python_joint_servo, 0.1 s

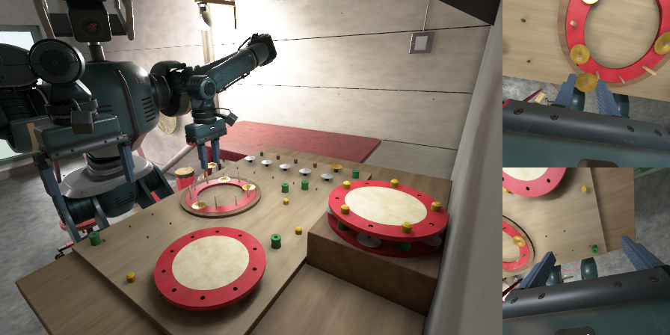R joints 121 52 -105 119 -69 90 -115, 375 -198 164, 0 0 -100, 0 -100 0, 110. L joints 117 41 -112 136 -78 74 -91, 297 130 81, 0 1 -100, 0 -100 -1, 35. Torso joints 270. Base. Camera 869 -348 376, -60 69 -40, 77 64 -5
right.servo_j([2.109, 0.908, -1.829, 2.081, -1.204, 1.566, -2.012])
right.gripper.move(0.110)
left.servo_j([2.043, 0.709, -1.951, 2.368, -1.361, 1.291, -1.582])
left.gripper.move(0.035)
torso.move(0.270)
base.move(0.000, 0.000, 0.000)

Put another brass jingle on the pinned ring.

right.servo_j([2.110, 0.908, -1.828, 2.081, -1.201, 1.567, -2.012])
left.servo_j([2.015, 0.521, -1.904, 2.278, -1.338, 1.253, -1.486])
left.gripper.move(0.026)
torso.move(0.269)
